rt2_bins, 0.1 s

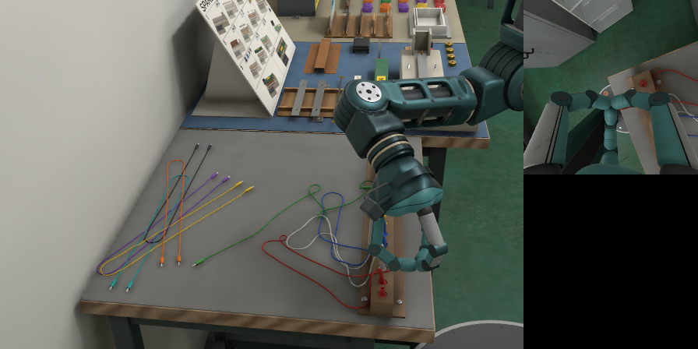R 274 287 76, -23 33 -91, 51 -76 -41, 3, tips 0 -9 136, 8 5 136, -9 5 136. Base. Camera 349 978 677, 16 -83 -54, -99 -16 -6

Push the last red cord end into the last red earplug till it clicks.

0 137 131 126 128 128 128 254 128 128 128 128 128 128 128 128 128 128 128 128
